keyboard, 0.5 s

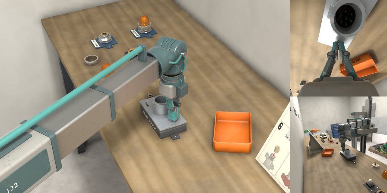R 23 906 1183, 0 100 0, 69 0 73, 2. Base. Camera 971, -4 57 82, 100 7 0

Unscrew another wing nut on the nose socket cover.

> q60 x2
